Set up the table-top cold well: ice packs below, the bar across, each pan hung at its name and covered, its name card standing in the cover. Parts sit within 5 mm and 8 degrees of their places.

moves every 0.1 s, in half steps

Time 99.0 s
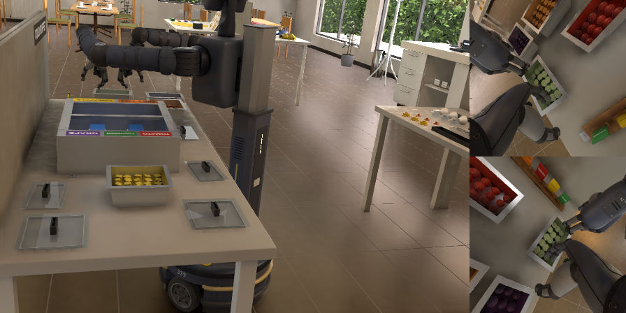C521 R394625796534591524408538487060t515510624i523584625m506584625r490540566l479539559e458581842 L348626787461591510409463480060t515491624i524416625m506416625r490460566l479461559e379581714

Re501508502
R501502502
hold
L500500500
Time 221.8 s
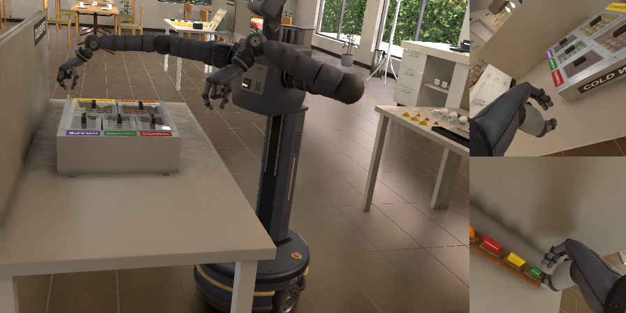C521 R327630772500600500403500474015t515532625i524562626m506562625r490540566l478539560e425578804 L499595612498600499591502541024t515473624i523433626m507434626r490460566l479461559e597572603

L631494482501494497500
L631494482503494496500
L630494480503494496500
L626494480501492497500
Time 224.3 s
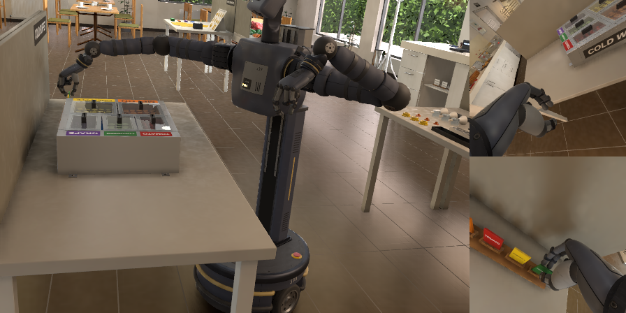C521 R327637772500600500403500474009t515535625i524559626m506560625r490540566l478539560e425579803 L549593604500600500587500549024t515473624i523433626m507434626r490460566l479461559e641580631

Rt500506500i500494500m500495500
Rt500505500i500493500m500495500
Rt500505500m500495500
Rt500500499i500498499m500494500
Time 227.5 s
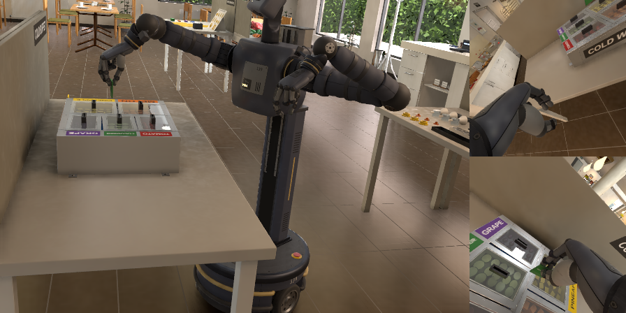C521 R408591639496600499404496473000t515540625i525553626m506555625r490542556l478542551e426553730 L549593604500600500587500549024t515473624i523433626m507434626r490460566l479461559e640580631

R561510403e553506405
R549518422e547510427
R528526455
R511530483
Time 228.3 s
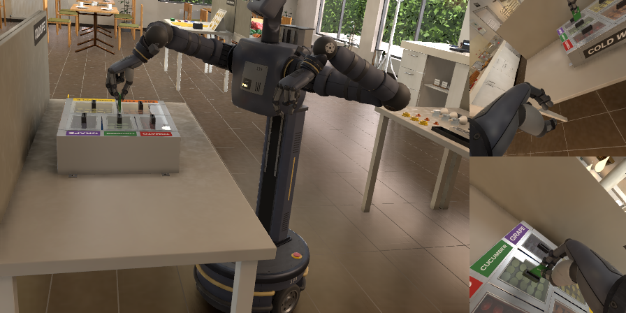C521 R416598625495600499404495473000t515540625i524553626m506555625r490543556l478542551e435556713 L549593604500600500587500549024t515473624i523433626m507434626r490460566l479461559e640580631

R501502502
hold
hold
hold
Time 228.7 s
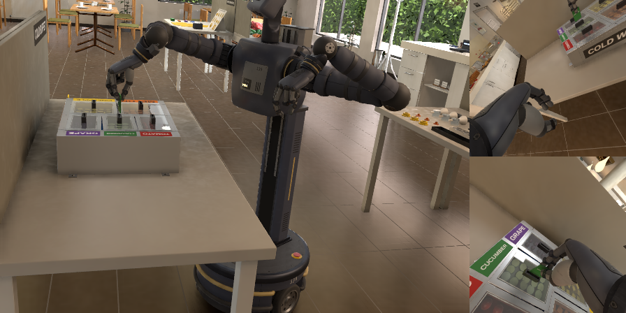C521 R416598625495600499404495473000t515540625i524553626m506555625r490543556l478542551e435556713 L549593604500600500587500549024t515473624i523433626m507434626r490460566l479461559e641580631

R500502500500504500500
R500504500500510500500
R500508500500512500500
R500510500499510498500
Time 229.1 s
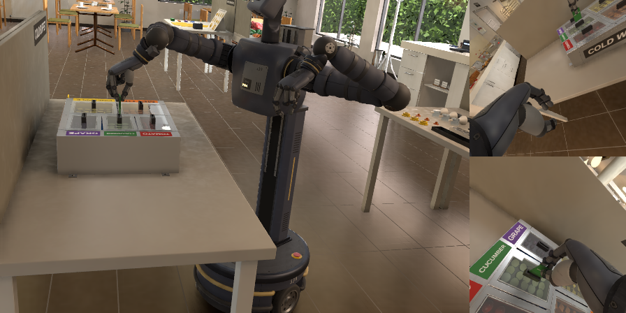C521 R417600625495600499402495479000t515540625i524553626m506555625r490543556l478542551e436557712 L549593604500600500587500549024t515473624i523433626m507434626r490460566l479461559e641580631

R498514501499506498500
R498518501
R500520500
R500518500
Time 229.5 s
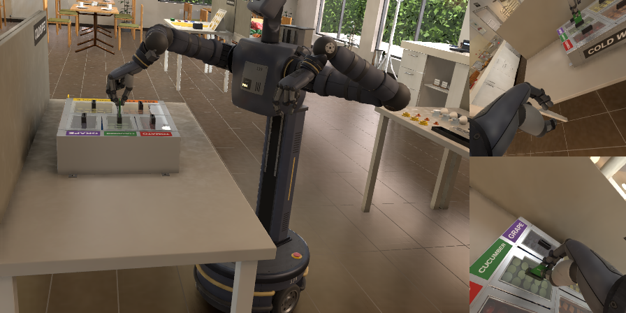C521 R416604625496600498402496481000t515540625i524553626m506555625r490543556l478542551e435559711 L549593604500600500587500549024t515473624i523433626m507434626r490460566l479461559e641580631

R500514500
R498508501
R500504500
hold
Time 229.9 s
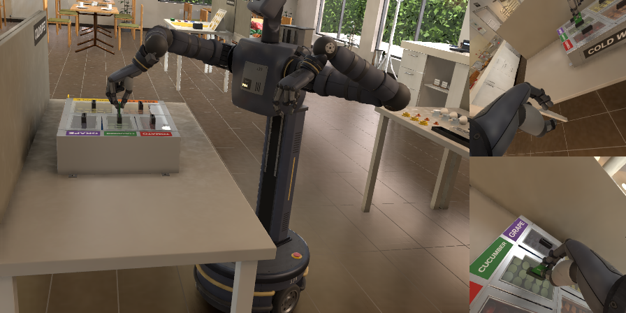C521 R416605625496600498402496481000t515540625i524553626m506555625r490543556l478542551e435560711 L549593604500600500587500549024t515473624i523433626m507434626r490460566l479461559e641580631

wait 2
R499498503t502508497i499495498m500497498
R499496503t500501500i500499500m500499500
Rt500499500i500502500m500502500
Rt500497500i500503500m500503500
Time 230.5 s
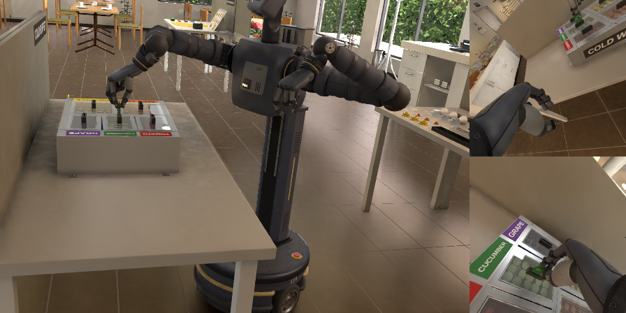C521 R416605625496600498402496481002t515538625i525554626m506556626r490543556l478542551e435560712 L549593604500600500587500549024t515473624i523433626m507434626r490460566l479461559e641580631

Rt500497500i500505500m500504500
R500494500t500493500i499508500m500507500r500499502l500499501
R500476500t500495500m500504500r500500504l501497503
R497458504i499503500r500499504l500499504
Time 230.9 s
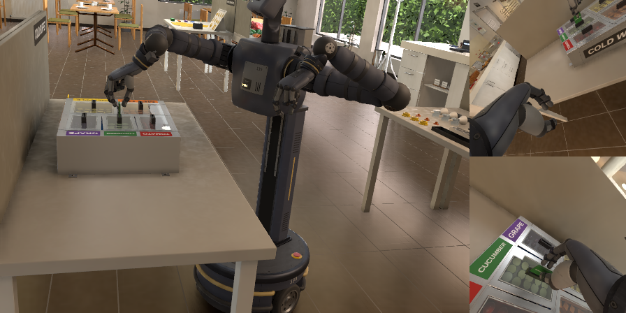C521 R416603625496600499402496481014t515532625i524561626m506562625r490542558l478540552e435559712 L549593604500600500587500549024t515473624i523433626m507434626r490460566l479461559e641580631

R484446525i500500499r500497504l501499503e492468523
R465446553r500498504l500501504e473466551
R445468584r500499505l501499504e452480580
R431494603r500501503l501499504e441498602
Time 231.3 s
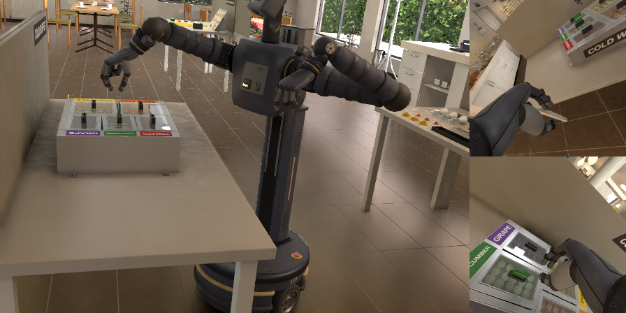C521 R410593635496600498402495481015t515532625i524561625m506562625r490540564l478540557e430553722 L549593604500600500587500549024t515473624i523433626m507434626r490460566l479461559e641580631

R424510612501498497500r500500502e442508611
R425516613r500500501e450514613
R428520611502498499500e461518612
R427520610502498499500e471522611
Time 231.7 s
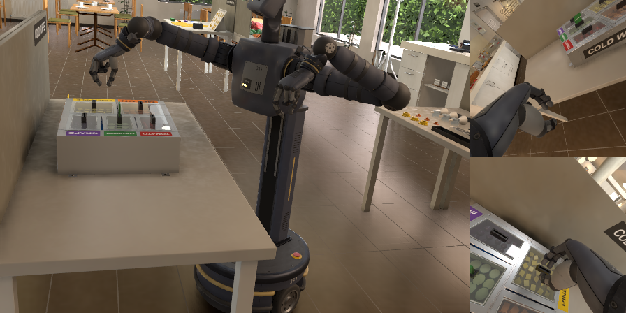C521 R394596659497600499402496479015t515532625i524561625m506562625r490540566l479539560e419556746 L549593604500600500587500549024t515473624i523433626m507434626r490460566l479461559e641579631

R427520610e480524606
R427522610501498497500e488526604
R427524610e495526600
R427526610e502524597
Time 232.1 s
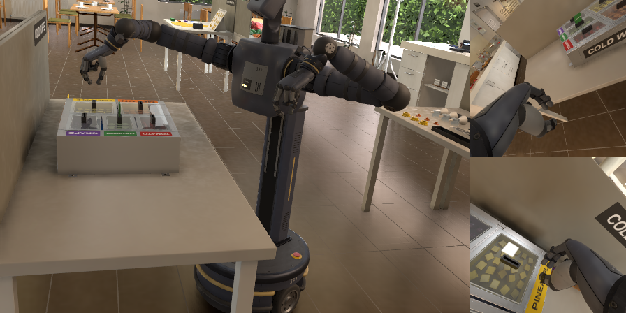C521 R378601683498600499402498478015t515532625i524561625m506562625r490540566l479539560e416562769 L549593604500600500587500549024t515473624i523433626m507434626r490460566l479461559e640580631

R427526610502498499500
R426526608
R426526608500498500500
R427528610
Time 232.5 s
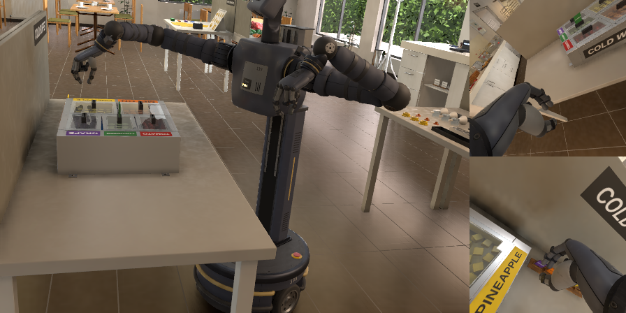C521 R363607707499600499403498477015t515532625i524561625m506562625r490540566l479539560e419568787 L549593604500600500587500549024t515473624i523433626m507434626r490460566l479461559e641580631

R429530609500498500500
R428530607e518518550
R428532607502498499500e518512542
R428534607e516512534
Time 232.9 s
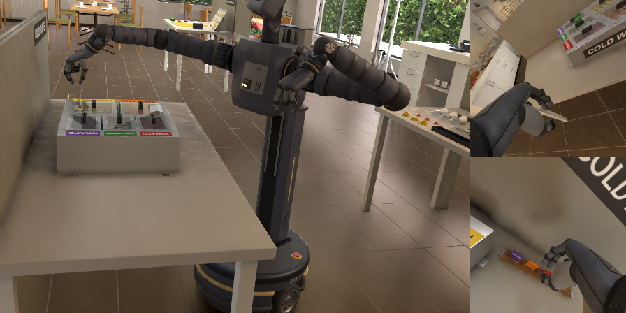C521 R348613730499600500403499475015t515532625i524561625m506562625r490540566l479539560e423572799 L549593604500600500587500549024t515473624i523433626m507434626r490460566l479461559e641580631

R430538606
R434542601500500500500
R444546582
R458548561500498500500
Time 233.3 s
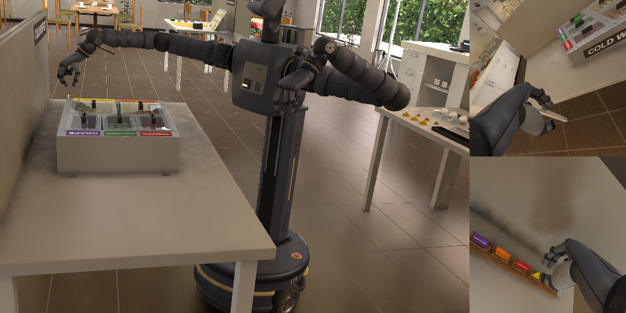C521 R334622752500600500403500475015t515532625i524561625m506562625r490540566l479539560e424575802 L549593604500600500587500549024t515473624i523433626m507434626r490460566l479461559e641580631

R477542533
R492534511
R500518500
R502506499
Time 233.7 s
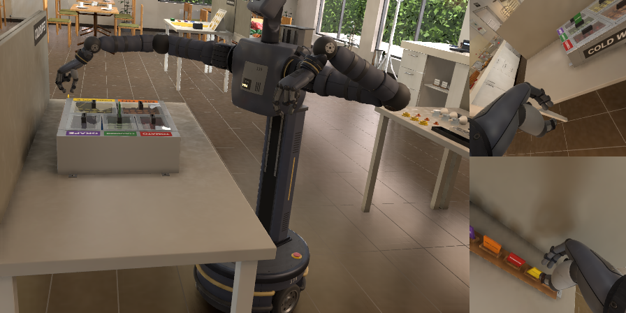C521 R331630756500600500403500474015t515532625i524561625m506562625r490540566l479539560e424577802 L549593604500600500587500549024t515473624i523433626m507434626r490460566l479461559e641580631

hold
hold
R500506500
R500514500
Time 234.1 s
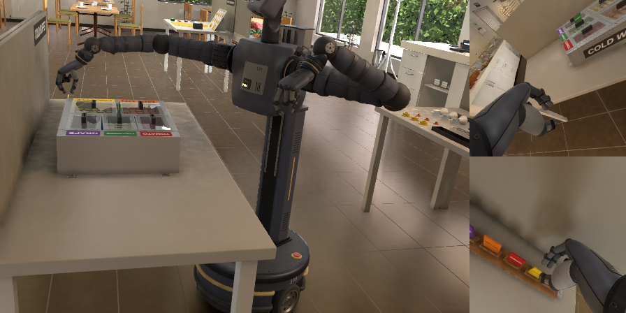C521 R331631756500600500403500474015t515532625i524561625m506562625r490540566l479539560e424577802 L549593604500600500587500549024t515473624i523433626m507434626r490460566l479461559e640580631

R502524499
R502530499
R501526502
R500518500
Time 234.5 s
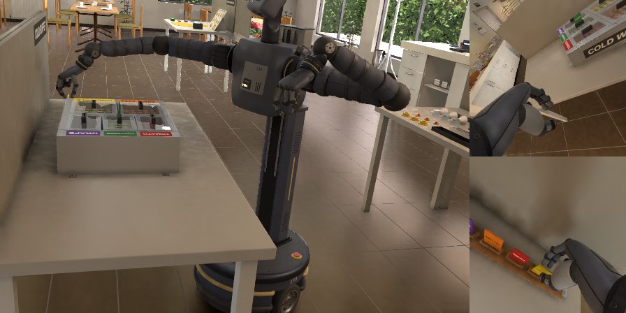C521 R331636756500600500403500474015t515532625i524561625m506562625r490540566l479539560e424578802 L549593604500600500587500549024t515473624i523433626m507434626r490460566l479461559e640580631

R500510500
hold
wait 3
R500500500t500507499i500496500m500495500
R500502500
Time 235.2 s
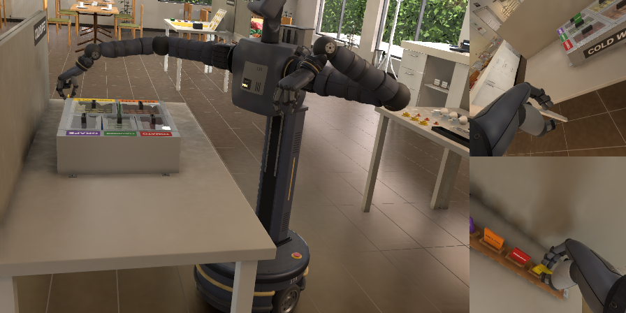C521 R331637756500600500403500474009t515535624i524560625m506560626r490540566l479539560e424579801 L549593604500600500587500549024t515473624i523433626m507434626r490460566l479461559e640580631

Rt500506500i500496500m500495500
Rt500504500i500495500m500495500
Rt500503500m500495500
Rt500501500i500495500m500494500
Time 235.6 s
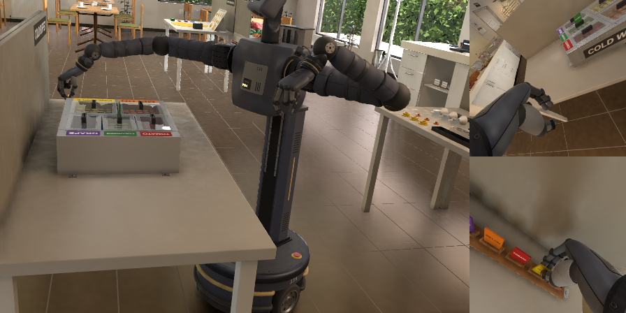C521 R331637756500600500403500474001t515538625i524555626m506555626r490540566l479539560e424579801 L549593604500600500587500549024t515473624i523433626m507434626r490460566l479461559e640580631

Rt500504498i499499499m500498498
R500496500t501511496i499497498m500497497r500500498l500501498
R500478500t502517494i498496498m499496497r500500497l501500497
R502452499t501515495i499494498m499494497l501500497
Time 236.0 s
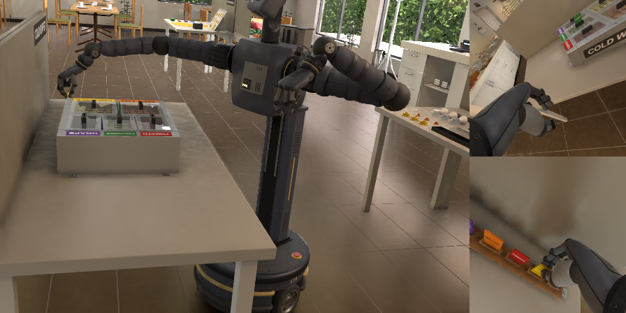C521 R331634756500600500403500474000t515541624i524556625m506555625r490540564l479539557e424579802 L549593604500600500587500549024t515473624i523433626m507434626r490460566l479461559e640580631

R507422492t501513495r500500497l501501497
R514400479r500500497l501500497e502470499
R527396454i498493497l500500498e500470496
R542404427r500500497l500500498
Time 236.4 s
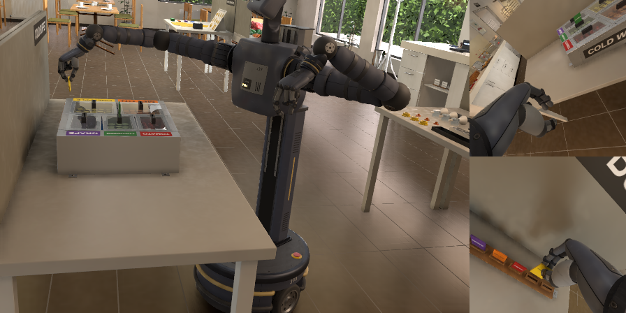C521 R335614749500600500403499474000t515541624i524555625m506555625r490540560l479539554e424574802 L549593604500600500587500549024t515473624i523433626m507434626r490460566l479461559e640580631

R554422407
R559436395501502502500
R564450391r500501498l500501498
R567460389498500501500e487472459
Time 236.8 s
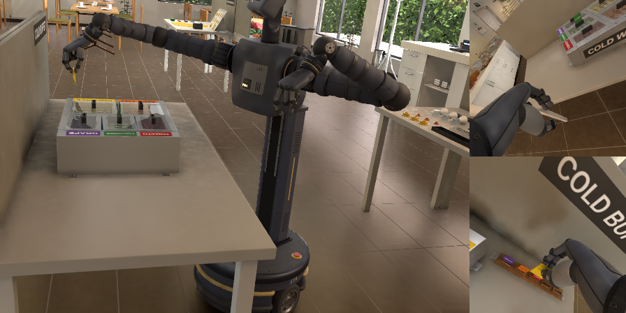C521 R348601726498600500403498475000t515541624i523555625m506555625r490541558l479540552e422570796 L549593604500600500587500549024t515473624i523433626m507434626r490460566l479461559e640580631

R568466386 Le500498500
R568470386500500500500r500501499l500501499
R567476384501500502500
R567480384
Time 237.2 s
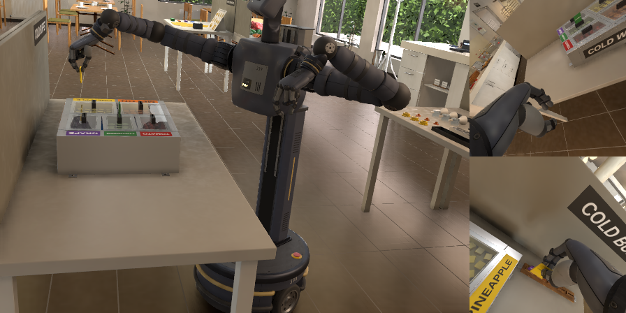C521 R362595702497600500403497475000t515541624i523555625m506555625r490542557l478541551e419563784 L549593604500600500587500549024t515473624i523433626m507434626r490460566l479461559e641579631

R569480383498500501500r499501499
R570482385498500501500
R568488386e500474407
R565494390e506474406
